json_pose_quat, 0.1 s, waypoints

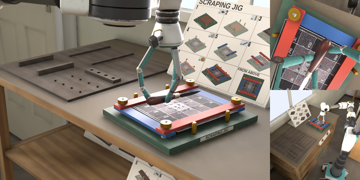R 415 -498 81, -1 0 -100, 44 90 -1, 45, tips 0 -9 200, 36 19 199, -33 18 199. Base. Camera -529 -984 508, 79 49 -36, 52 -85 0
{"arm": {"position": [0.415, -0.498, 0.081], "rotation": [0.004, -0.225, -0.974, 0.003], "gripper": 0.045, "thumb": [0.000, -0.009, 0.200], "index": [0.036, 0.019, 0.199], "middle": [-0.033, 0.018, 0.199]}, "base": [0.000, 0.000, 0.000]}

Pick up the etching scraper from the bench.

{"arm": {"position": [0.415, -0.492, 0.069], "rotation": [0.001, -0.227, -0.974, -0.001], "gripper": 0.030, "thumb": [0.000, 0.012, 0.192], "index": [0.032, 0.002, 0.197], "middle": [-0.033, 0.003, 0.197]}}
